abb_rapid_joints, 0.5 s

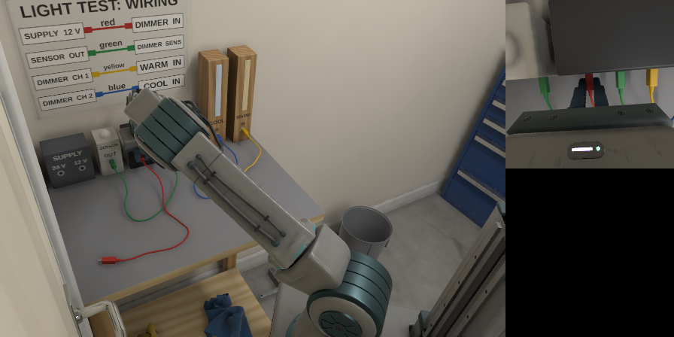R joints 14 59 -44 73 48 43 -17, 612 -448 906, 24 -28 -93, -76 -65 0, 12. Torso joints 522. Base. Camera 182 407 1616, 10 -78 -62, -98 -19 8
MoveAbsJ [14.4,59.2,-43.8,72.8,48.0,43.1,-16.6], vmax, fine, tool0;
g_MoveTo 11.9;
Set_torso [521.7];
Set_base [0.0,0.0,0.0];

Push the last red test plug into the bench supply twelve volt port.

MoveAbsJ [13.6,57.7,-43.7,74.9,47.8,42.5,-17.4], vmax, fine, tool0;
g_MoveTo 27.9;
